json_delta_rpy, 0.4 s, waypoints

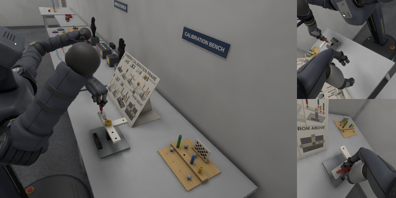R 381 -16 159, 0 0 -100, 50 -87 0, 5, tips 14 33 125, 24 52 126, 6 53 125, -10 43 56, -22 42 51. L 385 328 171, 0 0 -100, 35 94 0, 46, tips 15 -16 125, 24 -77 125, 6 -77 125, -10 -41 66, -21 -39 60. Base. Camera 191 -737 683, 44 70 -55, 87 -49 8

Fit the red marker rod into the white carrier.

{"right": {"position": {"x": 1.2, "y": -2.2, "z": -2.2}, "rotation": {"roll": 2.2, "pitch": 1.4, "yaw": 0.0}, "grip": 0.00, "thumb": {"thumb_x": 4.7, "thumb_y": 16.4, "thumb_z": -5.1}, "index": {"index_x": -2.5, "index_y": -8.2, "index_z": -3.0}, "middle": {"middle_x": -0.2, "middle_y": -3.2, "middle_z": -1.3}, "ring": {"ring_x": -0.2, "ring_y": 0.3, "ring_z": -0.3}, "little": {"little_x": 0.6, "little_y": -0.8, "little_z": 0.1}}, "left": {"index": {"index_x": 0.0, "index_y": -0.1, "index_z": 0.0}, "middle": {"middle_x": 0.0, "middle_y": 0.1, "middle_z": -0.4}, "ring": {"ring_x": -0.1, "ring_y": -0.2, "ring_z": -0.1}, "little": {"little_x": -0.4, "little_y": 0.0, "little_z": -0.7}}}
